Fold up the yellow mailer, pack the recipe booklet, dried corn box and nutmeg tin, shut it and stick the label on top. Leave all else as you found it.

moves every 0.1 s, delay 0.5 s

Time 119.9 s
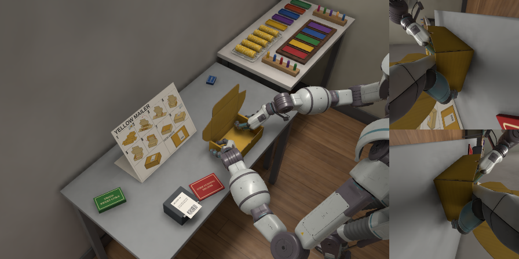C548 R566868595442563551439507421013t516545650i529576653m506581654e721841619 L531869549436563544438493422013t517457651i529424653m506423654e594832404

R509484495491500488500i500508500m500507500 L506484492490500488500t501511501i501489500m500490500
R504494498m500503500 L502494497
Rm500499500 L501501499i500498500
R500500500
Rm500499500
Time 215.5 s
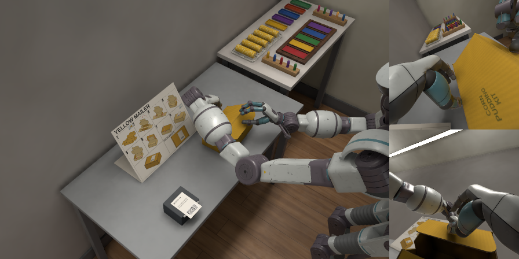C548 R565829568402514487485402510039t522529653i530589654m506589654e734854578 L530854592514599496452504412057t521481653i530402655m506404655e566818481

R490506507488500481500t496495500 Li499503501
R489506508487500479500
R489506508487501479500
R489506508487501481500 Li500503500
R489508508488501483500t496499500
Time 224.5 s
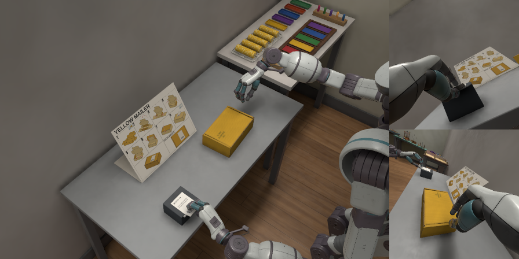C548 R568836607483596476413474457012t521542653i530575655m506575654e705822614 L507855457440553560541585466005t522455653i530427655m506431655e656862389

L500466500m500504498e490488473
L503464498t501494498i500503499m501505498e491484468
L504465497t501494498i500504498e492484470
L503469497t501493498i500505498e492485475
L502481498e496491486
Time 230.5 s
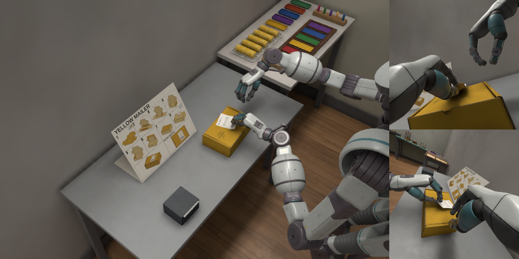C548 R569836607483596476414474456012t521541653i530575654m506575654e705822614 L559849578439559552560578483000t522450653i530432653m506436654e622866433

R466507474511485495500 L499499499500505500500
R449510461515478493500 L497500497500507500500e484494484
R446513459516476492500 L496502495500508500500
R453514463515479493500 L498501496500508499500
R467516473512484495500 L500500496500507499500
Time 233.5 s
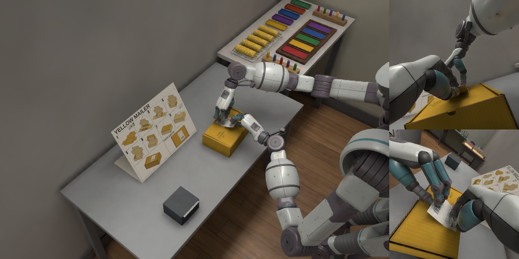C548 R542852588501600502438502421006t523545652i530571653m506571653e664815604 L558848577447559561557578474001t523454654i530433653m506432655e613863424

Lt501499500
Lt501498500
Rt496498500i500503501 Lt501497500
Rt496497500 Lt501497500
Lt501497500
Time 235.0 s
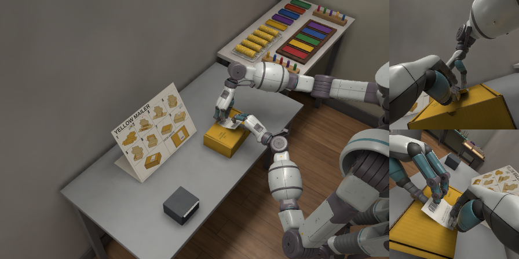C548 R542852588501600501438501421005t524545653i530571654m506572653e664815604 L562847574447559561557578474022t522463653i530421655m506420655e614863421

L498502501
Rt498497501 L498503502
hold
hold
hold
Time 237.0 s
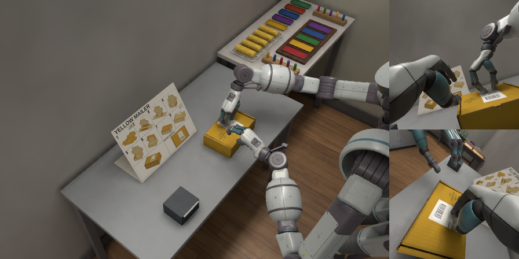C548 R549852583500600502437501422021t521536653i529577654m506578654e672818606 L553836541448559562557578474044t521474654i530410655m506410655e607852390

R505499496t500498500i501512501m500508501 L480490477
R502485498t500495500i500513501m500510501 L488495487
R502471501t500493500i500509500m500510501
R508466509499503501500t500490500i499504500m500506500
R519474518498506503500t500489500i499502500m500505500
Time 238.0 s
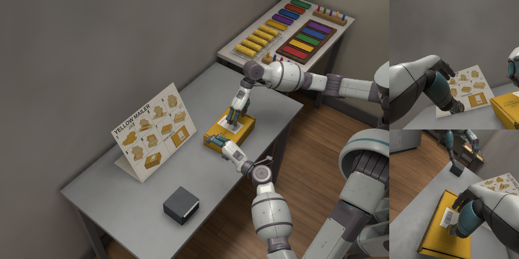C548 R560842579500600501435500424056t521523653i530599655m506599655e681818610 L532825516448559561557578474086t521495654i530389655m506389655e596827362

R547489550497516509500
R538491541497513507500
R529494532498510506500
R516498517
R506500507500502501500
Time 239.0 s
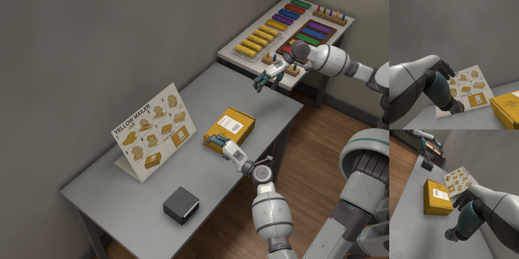C548 R595829619473596496413474457074t521511653i530605655m506605655e738815618 L533825516448559561557578474086t521496654i530389655m506389655e596827362

L501500499
hold
hold
hold
hold
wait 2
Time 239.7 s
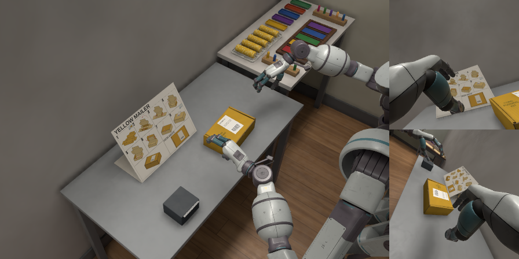C548 R595829619473596497413474458074t521511653i530605655m506605655e738815618 L533825516447559561557578474086t521496654i530389655m506389655e596827362

hold
hold
hold
hold
hold
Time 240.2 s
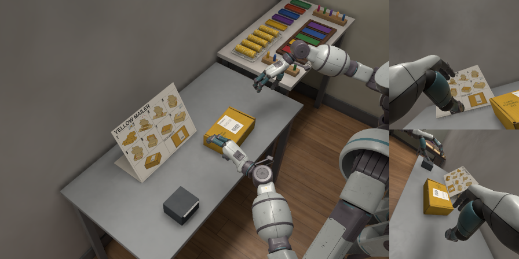C548 R595829619473596497413474458074t521511653i530605655m506605655e738815618 L533825516448559561557578474086t521496654i530389655m506389655e596827362

hold
hold
hold
hold
hold
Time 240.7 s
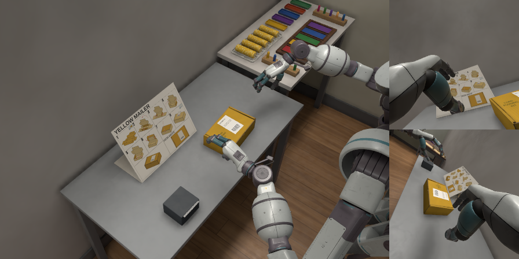C548 R595829619473596497413474458074t521511653i530605655m506605655e738815618 L533825516448559561557578474086t521496654i530389655m506389655e596827362

done
